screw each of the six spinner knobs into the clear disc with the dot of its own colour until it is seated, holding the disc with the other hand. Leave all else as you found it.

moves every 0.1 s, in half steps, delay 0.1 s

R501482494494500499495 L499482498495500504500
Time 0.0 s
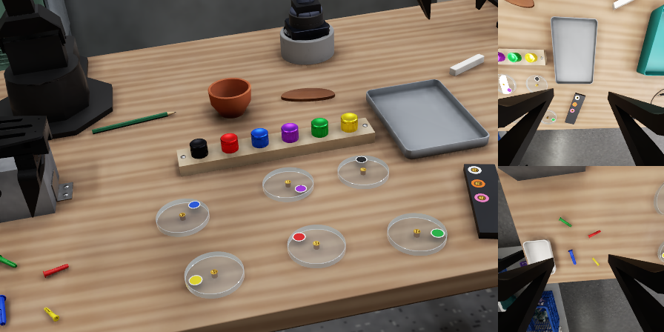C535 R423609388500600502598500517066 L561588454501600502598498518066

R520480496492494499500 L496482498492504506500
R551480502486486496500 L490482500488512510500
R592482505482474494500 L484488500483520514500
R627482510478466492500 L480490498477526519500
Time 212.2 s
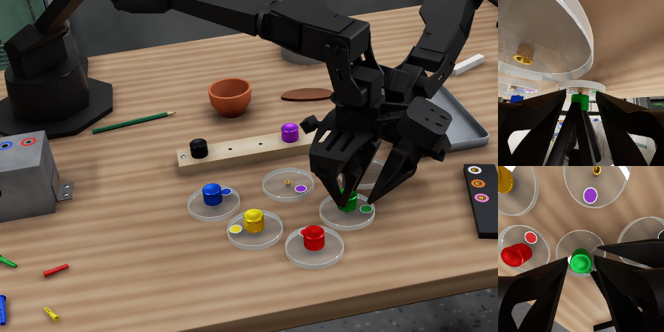C535 R521630412500600502534498594032 L527632413446557439578508438036

R505472496496444495500
hold
hold
R508472494496546495468
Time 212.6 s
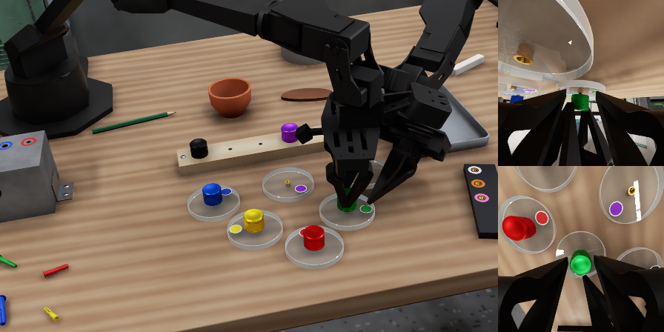C535 R520630412500600502501498600031 L527632413446557439578508438036

R508474494496596495500
R508474494497636497500
R508474494497648497500
R508474494497652497500
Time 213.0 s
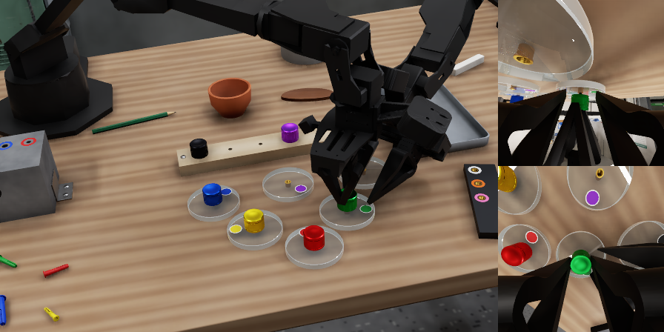C535 R520630412499600502550499586023 L527632413446557439578508438036

R508474494497652497500
R508474494497652497500
R508474494497652497500
R508474494497654497500
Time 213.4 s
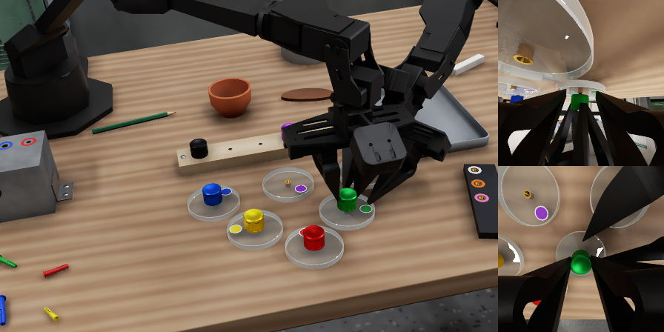C535 R520630412499600502599500517023 L527632413446557439578508438036

R508474494496654495500
R508474494496654495500
R508474494496652495500
R506474495497652497500
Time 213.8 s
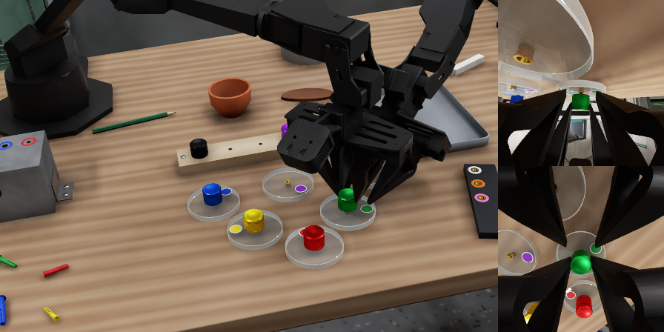C535 R520630412500600502575502434023 L527632413446557439578508438036

R506474495499652496500
R506474495499652496500
R506474495497646497500
R506474495496604495500
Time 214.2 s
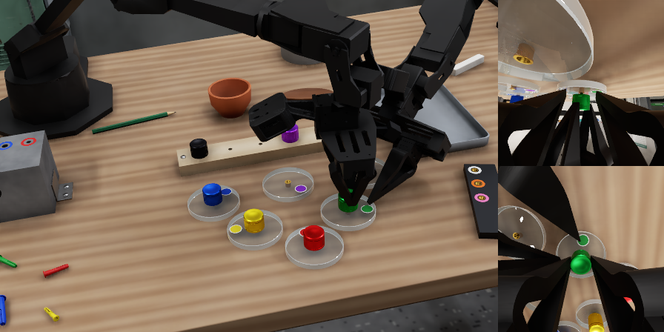C535 R520630412500600502498502400023 L527632413446557439578508438036

R506474495496558495500
hold
hold
R506474495495454494510
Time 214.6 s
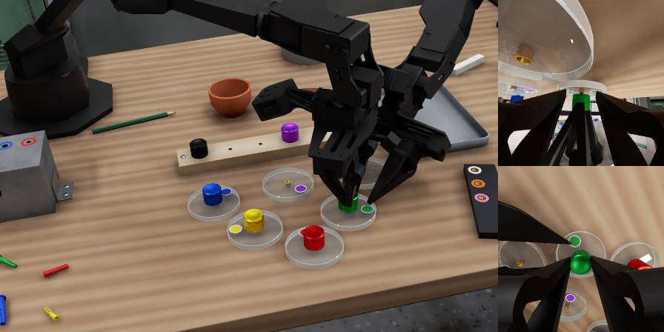C535 R520630412500600502464502407023 L527632413446557439578508438036

R506474495495404494508
R506474495495364494500
R505474496495350494500
R505472496495348494500
